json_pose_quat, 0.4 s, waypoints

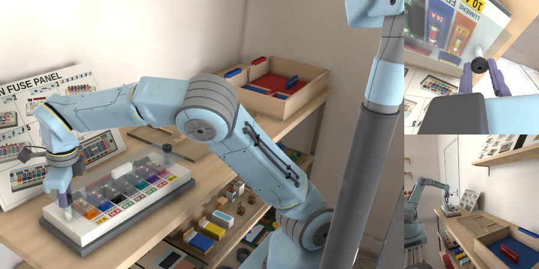R 513 318 110, 1 0 -100, -61 79 0, 26. Base. Camera -158 765 677, 50 -73 -47, -81 -59 5
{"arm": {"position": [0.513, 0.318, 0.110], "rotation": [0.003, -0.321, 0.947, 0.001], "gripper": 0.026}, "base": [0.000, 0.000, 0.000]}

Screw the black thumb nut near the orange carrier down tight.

{"arm": {"position": [0.506, 0.316, 0.109], "rotation": [0.000, -0.034, 0.999, 0.001], "gripper": 0.000}}
